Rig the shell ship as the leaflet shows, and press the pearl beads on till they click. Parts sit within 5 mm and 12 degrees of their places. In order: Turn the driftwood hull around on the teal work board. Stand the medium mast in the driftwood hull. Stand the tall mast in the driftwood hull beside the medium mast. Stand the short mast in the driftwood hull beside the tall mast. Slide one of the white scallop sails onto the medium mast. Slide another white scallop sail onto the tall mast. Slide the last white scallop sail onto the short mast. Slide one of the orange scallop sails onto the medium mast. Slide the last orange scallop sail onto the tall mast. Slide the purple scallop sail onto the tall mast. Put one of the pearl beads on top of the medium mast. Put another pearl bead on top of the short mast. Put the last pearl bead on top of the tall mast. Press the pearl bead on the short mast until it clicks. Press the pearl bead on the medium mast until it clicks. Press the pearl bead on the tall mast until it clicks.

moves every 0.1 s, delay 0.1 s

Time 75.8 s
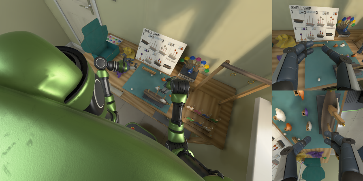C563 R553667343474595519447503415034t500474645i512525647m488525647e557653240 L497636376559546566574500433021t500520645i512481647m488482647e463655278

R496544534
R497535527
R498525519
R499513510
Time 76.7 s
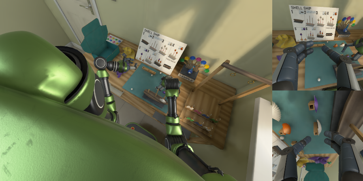C563 R552684356475595520447503415034t500474645i512525647m488525647e557651246 L497636376559546566574500433021t500520645i512481647m488482647e464655278

R500517498506499497500
R500523498506499497500
R500523499
R501522500
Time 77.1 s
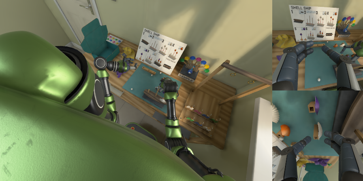C563 R552689356477594525448509415034t500474645i512525647m488525647e557652243 L497636376559546566574500433021t500520645i512481647m488482647e464655278

R501520500
R501513500
hold
hold
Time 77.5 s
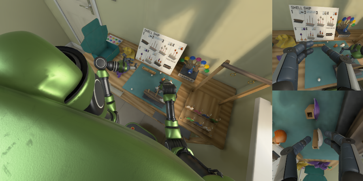C563 R552696356477594525449510415034t500474645i512525647m488525647e557653241 L497636376559546566574500433021t500520645i512481647m488482647e463655278

Rt500504500i500496500m500495500
Ri500495500m500494500
Rt500504500i500495500
Rt500504500i500495500m500494500
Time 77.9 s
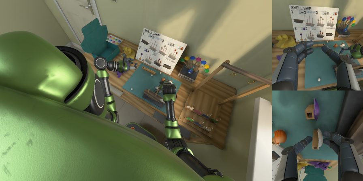C563 R552696357477594525448510415027t500477645i512522647m488521647e557653241 L497636376559546566574500433021t500520645i512481647m488482647e464655278

Rt500504500i500495500m500494500
Rt500504500i500495500m500494500
Rt500499500i500498500m500499500
Rt500505498i500497498m500496498
